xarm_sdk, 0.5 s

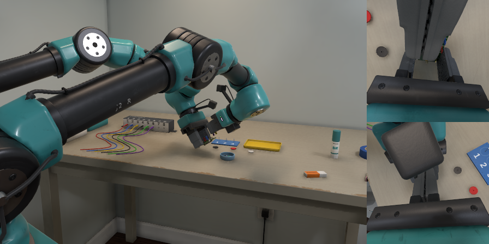R 820 -17 99, 2 82 -58, 100 -1 1, 0. L 807 14 44, 0 -57 -82, -100 1 0, 39. Camera -128 -696 398, 74 63 -23, 65 -76 1
right.set_servo_cartesian([819.7, -17.5, 99.4, 179.1, -54.7, 90.0])
right.set_gripper_position(3)
left.set_servo_cartesian([806.8, 13.7, 44.2, -179.7, -35.0, -90.8])
left.set_gripper_position(353)

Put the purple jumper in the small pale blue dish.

right.set_servo_cartesian([823.5, -73.7, 51.9, 179.2, -54.7, 89.8])
right.set_gripper_position(0)
left.set_servo_cartesian([806.9, 13.9, 44.3, -179.7, -35.0, -90.8])
left.set_gripper_position(5)
